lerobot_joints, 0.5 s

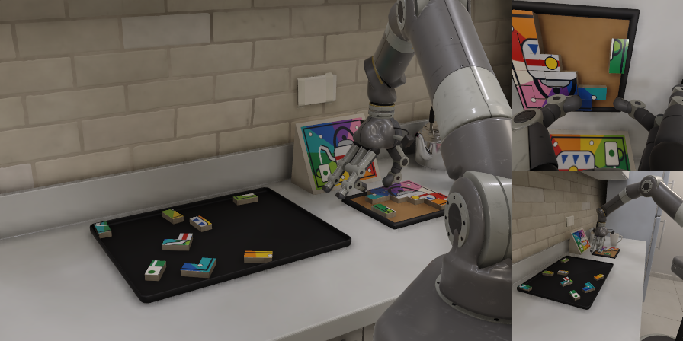R joints 50 48 -5 72 -13 71 -141, 471 -530 46, 2 3 -100, 43 90 3, 51, tips 0 -38 160, 30 123 158, 0 36 163, -30 118 163. Torso joints 771. Base. Camera -93 733 562, 55 -76 -33, -81 -58 -1
{"j1.pos": 49.7, "j2.pos": 48.1, "j3.pos": -5.3, "j4.pos": 72.2, "j5.pos": -13.1, "j6.pos": 71.3, "j7.pos": -140.9, "grip.pos": 34, "thumb_x.pos": 0.0, "thumb_y.pos": -38.2, "thumb_z.pos": 160.2, "index_x.pos": 30.3, "index_y.pos": 123.4, "index_z.pos": 158.2, "middle_x.pos": 0.0, "middle_y.pos": 36.3, "middle_z.pos": 162.8, "ring_x.pos": -30.3, "ring_y.pos": 118.4, "ring_z.pos": 162.6, "t1.pos": 771.2, "forward.pos": 0.0, "left.pos": 0.0, "turn_left.pos": 0.0}

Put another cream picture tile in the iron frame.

{"j1.pos": 39.7, "j2.pos": 41.7, "j3.pos": -6.6, "j4.pos": 82.3, "j5.pos": -10.1, "j6.pos": 66.5, "j7.pos": -124.9, "grip.pos": 34, "thumb_x.pos": 0.0, "thumb_y.pos": -38.3, "thumb_z.pos": 160.2, "index_x.pos": 30.3, "index_y.pos": 124.8, "index_z.pos": 156.9, "middle_x.pos": 0.0, "middle_y.pos": 36.2, "middle_z.pos": 162.7, "ring_x.pos": -30.3, "ring_y.pos": 124.4, "ring_z.pos": 156.8, "t1.pos": 771.5, "forward.pos": 0.0, "left.pos": 0.0, "turn_left.pos": 0.0}
